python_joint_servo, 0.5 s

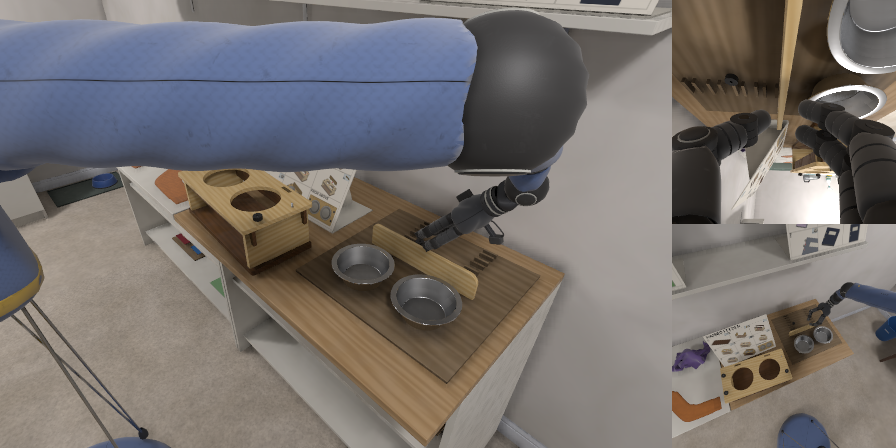R joints 98 62 -124 73 -44 49 -57, 815 -546 142, 9 66 -75, -99 16 2, 28, tips 0 -26 176, 15 25 178, -15 24 178. Torso joints 784. Base. Camera 55 -794 685, 68 48 -56, 57 -82 0
arm.servo_j([1.704, 1.083, -2.171, 1.276, -0.761, 0.847, -0.995])
arm.gripper.move(0.028)
arm.move_thumb(0.000, -0.026, 0.176)
arm.move_index(0.015, 0.025, 0.178)
arm.move_middle(-0.015, 0.024, 0.178)
torso.move(0.784)
base.move(0.000, 0.000, 0.000)

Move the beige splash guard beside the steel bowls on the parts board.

arm.servo_j([1.704, 1.082, -2.172, 1.276, -0.761, 0.848, -0.995])
arm.gripper.move(0.143)
arm.move_thumb(0.000, -0.090, 0.177)
arm.move_index(0.015, 0.085, 0.179)
arm.move_middle(-0.015, 0.085, 0.179)
